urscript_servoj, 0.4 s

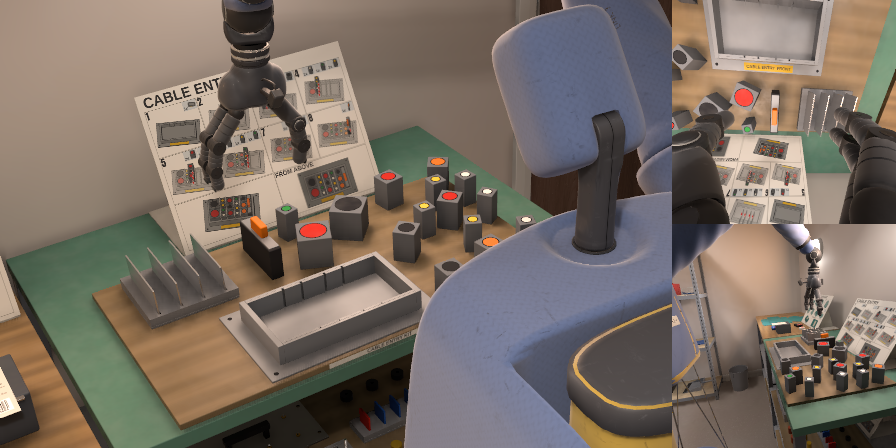R joints 127 8 -118 85 -68 39 72, 812 79 1121, -1 6 -100, -7 100 6, 132, tips 0 -78 177, 15 76 178, -15 76 178. Torso joints 618. Camera -682 598 1972, 78 -34 -53, -44 -90 -7
servoj([2.2107, 0.1420, -2.0601, 1.4814, -1.1792, 0.6798, 1.2640])
rq_move(34)
set_thumb([0.000, -0.078, 0.177])
set_index([0.015, 0.076, 0.178])
set_middle([-0.015, 0.076, 0.178])
set_torso([0.618])

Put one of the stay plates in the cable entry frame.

servoj([2.1158, 0.0299, -2.0780, 1.3642, -1.1336, 0.6415, 1.2842])
rq_move(82)
set_thumb([0.000, -0.067, 0.177])
set_index([0.015, 0.057, 0.178])
set_middle([-0.015, 0.057, 0.178])
set_torso([0.617])
